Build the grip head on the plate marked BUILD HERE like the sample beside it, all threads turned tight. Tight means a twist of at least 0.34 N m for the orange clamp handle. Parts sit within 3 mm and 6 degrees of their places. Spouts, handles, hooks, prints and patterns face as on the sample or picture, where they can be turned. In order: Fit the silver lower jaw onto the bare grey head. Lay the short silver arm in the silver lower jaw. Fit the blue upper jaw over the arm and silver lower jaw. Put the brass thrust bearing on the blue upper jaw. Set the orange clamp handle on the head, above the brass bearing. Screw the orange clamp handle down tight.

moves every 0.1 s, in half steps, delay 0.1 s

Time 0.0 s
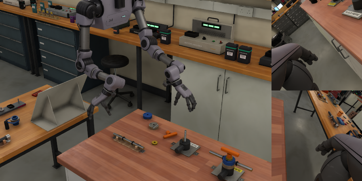C527 R442764692508600495402507483096t515488623i526605624m505606625r484606622l460602603e413711764 L568764716500600500424500565096t515512623i526395624m505394625r484394622l460398603e518692804

hold
R507492495497500496500 L534496517496496489500
R520478488495500493500 L587490544489492472500
R531468482492498489500 L626478570483490458500
R536462478490498488500 L638464586482490451500
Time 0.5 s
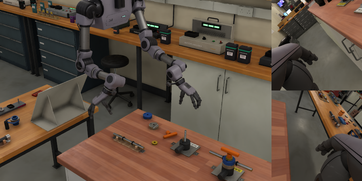C527 R444761690511599492402510482096t515488623i526605624m505606625r484606622l460602603e414711764 L580763722514599495422514562096t515512623i526395624m505394625r484394622l460398603e518695808

R537456476488498487500 L630448597483494444500
R538452474488498485500 L623432607484500438500
R539450477488498485500 L602418612487508433500
R539448477488498485500 L579404609490514432500
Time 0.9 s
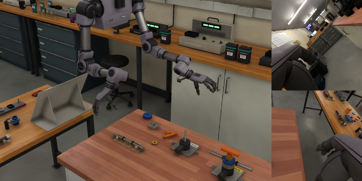C527 R453752685522596484404518480096t515488623i526605624m505606625r484606622l460602603e416711762 L609750743553584485435551556096t515512623i526395624m505394625r484394622l460398603e520703827

R539444475486498484500 L534386566483530431500
R536446478488500485500 L477374497471550434500
R532444476488500485500 L450388493478554437500
R531444478488498485500 L459424551502542443500
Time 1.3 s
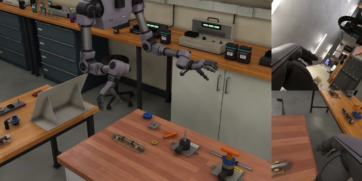C527 R461739680533591476407527477096t515488623i526605624m505606625r484606622l460602603e420711759 L613724751578545457484581556096t515512623i526394624m505394625r484394622l460398603e520708846

R531446482488498485500 L461458599522534448500
R530448486489498486500 L453478606531532453500
R529450483488500487500 L438492596535536457500
R526454484490500488500 L429510587541538463500
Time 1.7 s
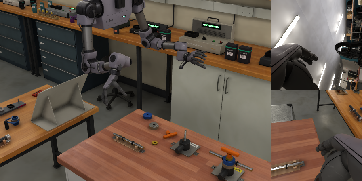C527 R468727676543585469410535473096t515488623i526605624m505606625r484606622l460602603e423711756 L603715770577525441529568567096t515512623i526394624m505394625r484394622l460398603e519707870

R519466489493500492500 L442516567534530472500
R508484493 L470510532517516488500
R502496496498500499500
hold
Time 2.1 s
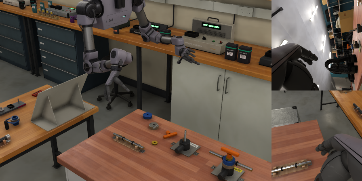C527 R472722673547581465412538471096t515488623i526605624m505606625r484606622l460602603e427710754 L593717780570526433551549571096t515512623i526394624m505394625r484394622l460398603e519701889

L500502500
hold
R501498498 L495504506504502497500t500499500i500501500m500502500r500502500l500501501
R510486494497500496500 L468520537522516491500t500495501i500505501m500505500r500505500l501504502
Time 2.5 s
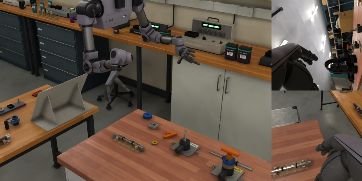C527 R472722673547581465412538471096t515488623i526605624m505606625r484606622l460602603e427710754 L593717780570526433551549571096t515512623i526395624m505394625r484394622l460398603e519701889

R516474490495500493500 L439540572542532483500t500492501i499508501m500508500r501508500l501506503
R521470490493500492500 L427554595552538481500t500492501i499507501m500510500r501510500l502507503
R520470488495500493500 L429558596554538487500t500494500i500505500m500505500r500505500l501506503
R518474487496500494500 L436560600555536490500t500495500i500504500m500505500r500505500l501505502
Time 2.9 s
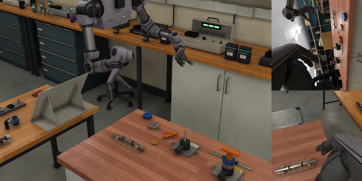C527 R475716671551577462414541470096t515488623i526605624m505606625r484606622l460602603e429710753 L580726795558540429570521568085t515503624i525403626m505403625r485404622l462405607e520692904

R515476488496500496500 L442560605556536490500t500496500i500504500m500504500r500504500
R514482489496500496500 L450554607555532492500t500495500i500501500m500502500
R514482489 L458546604554530496500t500485501i500507501m500504500
R514484489497500496500 L464540603551528497500t499500500i500502500m500501500
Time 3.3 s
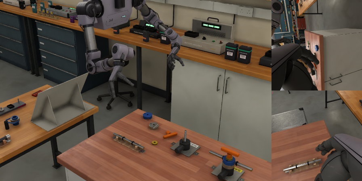C527 R479711669554574460416544469096t515488623i526605624m505606625r484606622l460602603e432709750 L567739818544564437586491551075t515497624i525407626m505407625r485408622l463409608e524677919

R513486491 L472532596547524495500t500503500
R510490494499500497500 L476524587542522497500i500498499
R508490493499500497500 L484518572536518496500
L492508543521510497500
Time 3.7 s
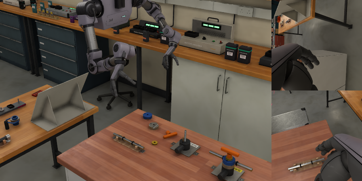C527 R481709667555573459417545468096t515488623i526605624m505606625r484606622l460602603e435708748 L561746838536581454592475529074t515497625i525409625m505408625r485408622l463409608e529662925

L496504516509504500500t500501500
hold
hold
hold
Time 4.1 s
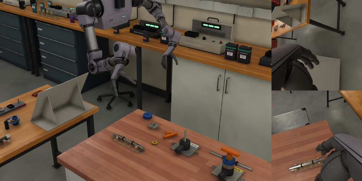C527 R482708666555573459417545468096t515488623i526605624m505606625r484606622l460602603e436708748 L560747842535584458593473525075t515498625i525409625m505408625r485408622l463409608e531660926

B503497499
B508493496
B513488493
B518483490
B524477487
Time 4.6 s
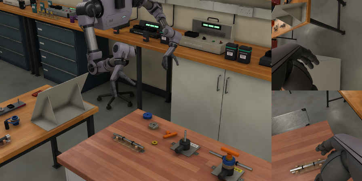C527 R481708662555573459417545469096t515488623i526605624m505606625r484606622l460602603e435708744 L561747837535584458593473524075t515498625i525409625m505408625r485408622l463409608e532660921

B529472484
B533468482
R500500500 B537464480
B541460478
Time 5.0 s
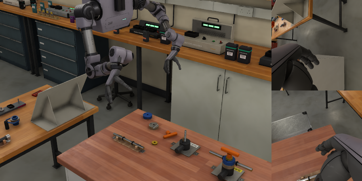C527 R475708645553573456415545473096t515488623i526605624m505606625r484606622l460602603e433708729 L563747816533584457594473519075t515498625i525409625m505408625r485408622l463409608e538660901

B544457476
B547455474
B548454473
B550452473
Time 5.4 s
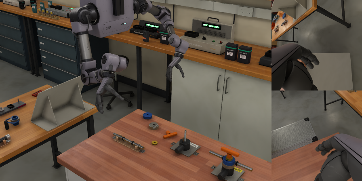C527 R465708617550573452414545479096t515488623i526605624m505606625r484606622l460602603e429708704 L564747781530584454595473513075t515498625i525409625m505408625r485408622l463409608e546660869

B551450472
B553448471
B552449472
B552449471
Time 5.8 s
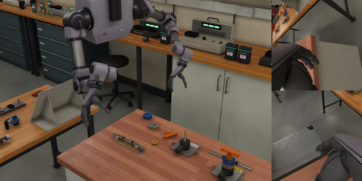C527 R450708586546572448412545486096t515488623i526605624m505606625r484606622l460602603e422708676 L563747741526584452596473505075t515498625i525409625m505408625r485408622l463409608e552660831

B551450472
B549452473
B547454474
B544458476
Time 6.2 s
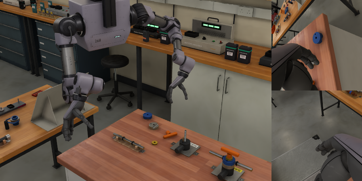C527 R433708557541573445411546493096t515488623i526605624m505606625r484606622l460602603e412708649 L559747702522584450596473497075t515498625i525409625m505408625r485408622l463409608e555660792

B540461478
B536465480
B532469482
B528474485
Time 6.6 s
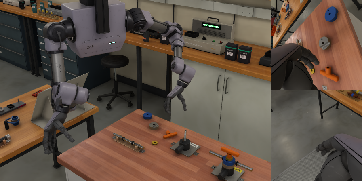C527 R417708535537573442411545499096t515488623i526605624m505606625r484606622l460602603e403708627 L552747671518584449596473490075t515498625i525409625m505408625r485408622l463409608e555660760

B524478488
B519482490
B513488493
B507493496
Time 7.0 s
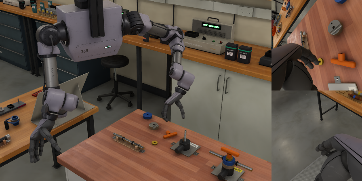C527 R408708521535572441411545503096t515488623i526605624m505606625r484606622l460602603e397708615 L548747652516584448595473487075t515498625i525409625m505408625r485408622l463409608e554660742

hold
hold
hold
hold
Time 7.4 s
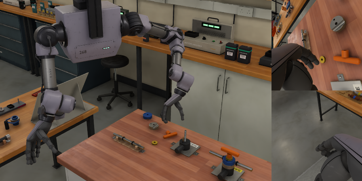C527 R406708520535573441411545504096t515488623i526605624m505606625r484606622l460602603e396708613 L547747650516584448595473486075t515498625i525409625m505408625r485408622l463409608e553660739

hold
hold
L494504508504496502500
L485510517510492503500
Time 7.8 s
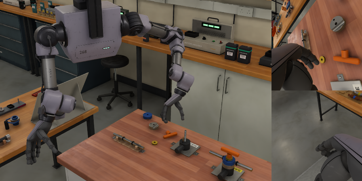C527 R406708520535573441411545504096t515488623i526605624m505606625r484606622l460602603e396708613 L547747650516584448595473486075t515498625i525409625m505408625r485408622l463409608e553660739

L472518533519486507500
L459524546526478511500
L449532561534472517500
L442540571539470520500
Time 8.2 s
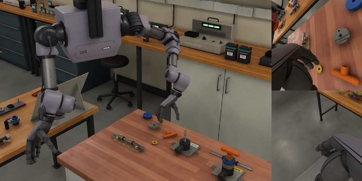C527 R406708520535573441411545504096t515488623i526605624m505606625r484606622l460602603e396708613 L540752658516592463598481495075t515498625i525409625m505408625r485408622l463409608e548664742

L440546575538472522500
L441548573535476520500
L450546564528482516500
L461540550520486514500
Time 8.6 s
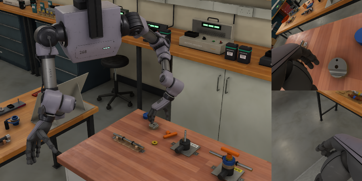C527 R406708520535573441411545504096t515488623i526605624m505606625r484606622l460602603e396708613 L527762675506599491599495511075t515498625i525409625m505408625r485408622l463409608e534673747

L473530536512490511500
L483518520506496505500
L491510509504498502500
L498504504
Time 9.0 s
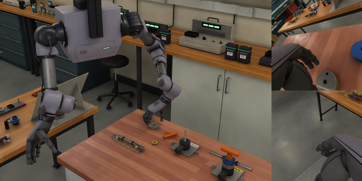C527 R406708520535573441411545504096t515488623i526605624m505606625r484606622l460602603e396708613 L521768682500600499599500517075t515498625i525409625m505408625r485408622l463409608e525678748

hold
hold
L500506500t500499500i500503500m500502500r500502500l501505501
L502514501t500496500i499506500m500505500r500505500
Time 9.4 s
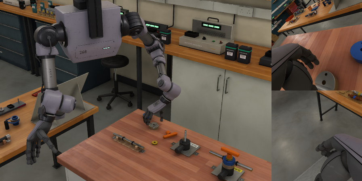C527 R406708520535573441411545504096t515488623i526605624m505606625r484606622l460602603e396708613 L521768682500600500599500517075t515498625i525409625m505408625r485408622l463409608e524678748

L502524501500498500500m500505500l501504501
L504530500t500496500m500505500r500504500
L502530501500498500500t500496500
L500526500t500492500i500505500r500502500
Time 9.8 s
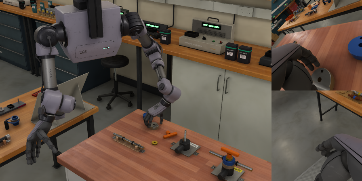C527 R406708520535573441411545504096t515488623i526605624m505606625r484606622l460602603e396708613 L522773682500600500598500518065t515494625i524414625m505414625r486413622l464414609e521682747

L500520500t499500500i500501500
L500512500t500498500i500501500m500501500
L500506500t500502500i500498500m500499500
Lm500499500
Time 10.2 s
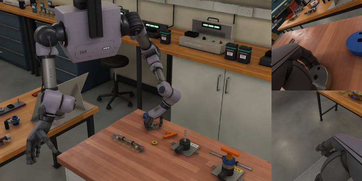C527 R406708520535573441411545504096t515488623i526605624m505606625r484606622l460602603e396708613 L522777682500600500598500518059t515490625i524416625m505415625r486415622l464414610e518685745

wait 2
L500500500t500498500i500504500m500503500r500503500l501503500
L500498500t500496500i499505500m500505500r500505500l501504500
L502498501500498500500i500505500l501504500
Lt500496500i500505500m500505500r500505500l501504500
L500498500t500497500i500501500m500501500r500505500l501505500
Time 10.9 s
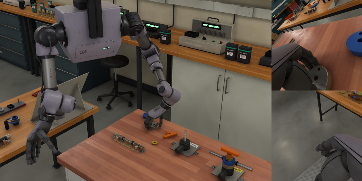C527 R406708520535573441411545504096t515488623i526605624m505606625r484606622l460602603e396708613 L522776682500600500598500519054t515488625i524419625m505419625r486419622l465418610e518685745

Lt501489499i500505500m500502500
Lt501480497i499508499m500504499
Lt501478497i499511499m500505499r500501500l500501500
Lt501478496i499513498m500508498r500501500l500501500
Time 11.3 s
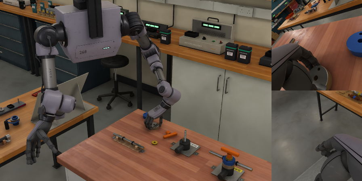C527 R406708520535573441411545504096t515488623i526605624m505606625r484606622l460602603e396708613 L522776682500600500598500519052t515486624i523420625m505419625r487424622l466423610e518685745

Li499514498m500510498r500503500l501503500
Lt503479496
L500494500
L501484498
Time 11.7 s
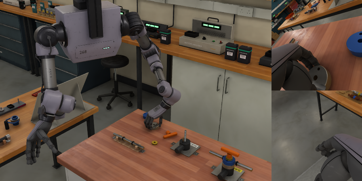C527 R406708520535573441411545504096t515488623i526605624m505606625r484606622l460602603e396708613 L522776682500600500598500519051t514485624i523420625m505419625r487426622l466426610e518685745

L505472494500496500500
L511464488497488501500
L520456474493474501500
L530450459491462500500
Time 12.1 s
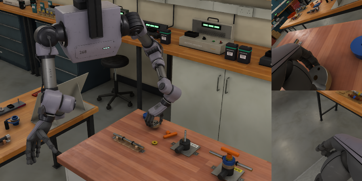C527 R406708520535573441411545503096t515488623i526605624m505606625r484606622l460602603e396708613 L523771681500600499597500523051t515485624i523420625m505419625r487427622l466426610e523680747

L538448443489450499500
L544450430486440497500
L546454427485436495500
L546454427485434495500
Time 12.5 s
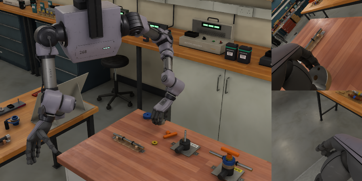C527 R406708520535573441411545503096t515488623i526605624m505606625r484606622l460602603e396708613 L531760669503600492583502555051t515485624i523420625m505419625r487427622l466426610e540665748

L545452424484434492500
L546452422485434490500
L544454421486434488500
L546460422488436487500
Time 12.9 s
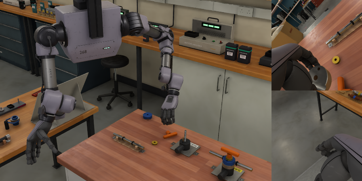C527 R406708520535573441411545503096t515488623i526605624m505606625r484606622l460602603e396708613 L541750653513598486549505587051t515485624i523420625m505419625r487427622l466426610e538665750

L549470422491440487500
L548484423493448487500
L541500433496460489500
L533508443497470492500
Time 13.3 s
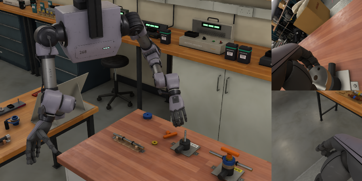C527 R406708520535573441411545504096t515488623i526605624m505606625r484606622l460602603e396708613 L552744638527596489509509599051t515485624i523420625m505419625r487427622l466426610e516688742

L524508461498480495500
L516508477500488496500
L508504488
L502502496501498498500
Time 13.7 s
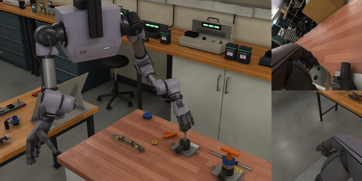C527 R406708520535573441411545504096t515488623i526605624m505606625r484606622l460602603e396708613 L557746629532595493493510599051t515485624i523420625m505419625r487427622l466426610e506700729

L500500500
hold
hold
L502504501498500499500
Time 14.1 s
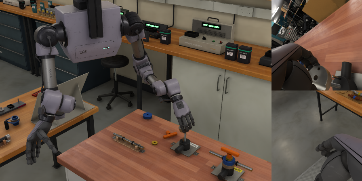C527 R406708520535573441411545504096t515488623i526605624m505606625r484606622l460602603e396708613 L558746628532594493493510599051t515485624i523420625m505419625r487427622l466426610e505701728

L504510502498498499500
L504512502
L505508498499500502500
L508502497503500513500
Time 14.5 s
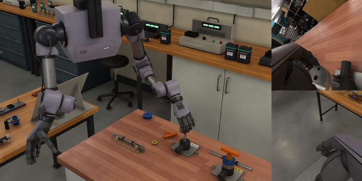C527 R406708520535573441411545504096t515488623i526605624m505606625r484606622l460602603e396708613 L558748629533594493492510599051t515485624i523420625m505419625r487427622l466426610e505701728

L510500498506500523500
L510498498506500532500
L507500499506500532500
L504500500504500522500
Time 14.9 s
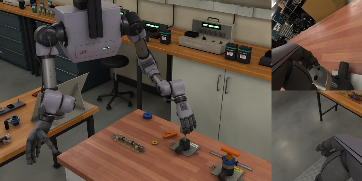C527 R406708520535573441411545504096t515488623i526605624m505606625r484606622l460602603e396708613 L559749628518598496491506599051t515486624i523420625m505419625r487427622l466426610e515699728

hold
L498500499501500503500
hold
hold
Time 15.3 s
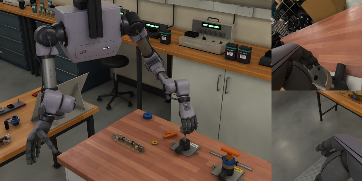C527 R406708520535573441411545504096t515488623i526605624m505606625r484606622l460602603e396708613 L559749628508600498490503599051t515486624i523420625m505419625r487427622l466426610e522696728

L502508501502500505500
L503518499502500510500
L503528499502500510500
L500532500
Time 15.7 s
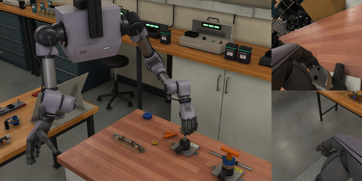C527 R406708520535573441411545504096t515488623i526605624m505606625r484606622l460602603e396708613 L559751628505600499490502599051t515486624i523420625m505419625r487427622l466426610e523696727

L500536500
L501534498
L500536500
L500536500
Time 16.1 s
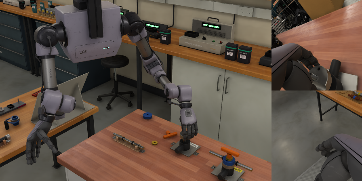C527 R406708520535573441411545504096t515488623i526605624m505606625r484606622l460602603e396708613 L560758628502600499490501599051t515486624i523420625m505419625r487427622l466426610e520699724

L500528500
L500514500
hold
hold
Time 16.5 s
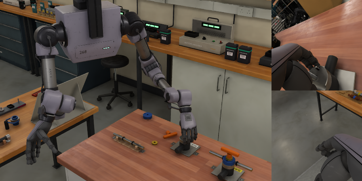C527 R406708520535573441411545504096t515488623i526605624m505606625r484606622l460602603e396708613 L559764628502600499490501599051t515486624i523420625m505419625r487427622l466426610e518701722

hold
Lt501489499i500507499m500504499
L501500498t500499500i500501500m500501500
Lt500501500i500499500m500499500r500499500l500499500
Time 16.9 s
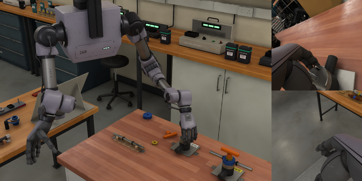C527 R406708520535573441411545504096t515488623i526605624m505606625r484606622l460602603e396708613 L559764628503600499490501599052t515486624i523420625m505419625r487427622l466426610e518701722

hold
Lt501500500i500499500m500499500r500498500l500498500
Li500499500m500499500r500498500l500498500
Lt500505500i500495500m500495500r499494500l499495500
Lt500506500r499492500l499494500
Lt500504500i500497500m500497500r499491500l499493500
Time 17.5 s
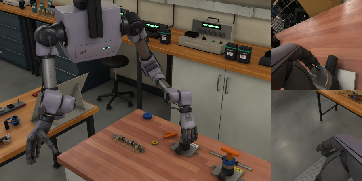C527 R406708520535573441411545504096t515488623i526605624m505606625r484606622l460602603e396708613 L560764628503600499490501599060t515490624i524416625m505415625r486422622l465422610e518701721

L500494500t500501500m500501500
L500484500t500499500m500501500l499496500
L500464500501502503500
L499442502501504503500
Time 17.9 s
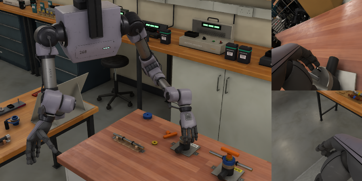C527 R406708520535573441411545504096t515488623i526605624m505606625r484606622l460602603e396708613 L559762628502600499490501599063t515493624i524414625m505414625r486415622l464415610e518701722

L487430503499508502500
L466434505498514504500
L436456510496524504500
L411482516492532503500
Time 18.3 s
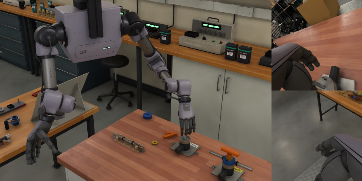C527 R406708520535573441411545504096t515488623i526605624m505606625r484606622l460602603e396708613 L555748629500600498498502600063t515492624i524414625m505414625r486415622l464414610e525695728

L390506518487536503500
L378520519487538504500
L376524520487540504500
L371526520487542504500
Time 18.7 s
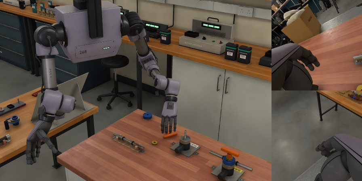C527 R406708520535573441411545504096t515488623i526605624m505606625r484606622l460602603e396708613 L531749632497599490525511596063t515492624i524414625m505414625r486415622l464414610e513695734

L376530520487540507500
L378536519489540508500
L391538517489536508500
L406540513492530507500
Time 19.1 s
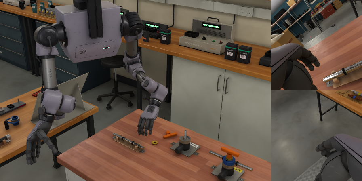C527 R406708520535573441411545504096t515488623i526605624m505606625r484606622l460602603e396708613 L504756636490598483551520584063t515492624i524414625m505414625r486415622l464414610e490699734

L432536510495524506500
L454530506496516504500
L479516503498508504500
hold
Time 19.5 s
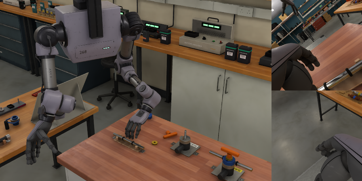C527 R406708520535573441411545504096t515488623i526605624m505606625r484606622l460602603e396708613 L491762637484597480562526574063t515492624i524414625m505414625r486415622l464414610e477700729

hold
hold
L498504499t500499500i500501500m500501500r500501500
L498510499t500496500i500504500m500504500r500504500l501503500
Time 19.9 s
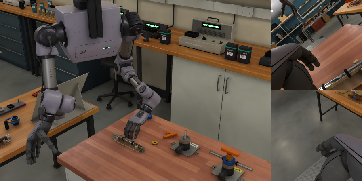C527 R406708520535573441411545504096t515488623i526605624m505606625r484606622l460602603e396708613 L491763638483597481562526574063t515492624i524414625m505414625r486415622l464414610e477700729

L497516496t500495500i500505500m500505500r500505500l501504500
L496520496t500495500i500505500m500505500r500505500
L494520495499500497500t500496500i500505500m500505500r500505500l501503500
L496520496t500496500i500505500m500505500r500505500l501503500
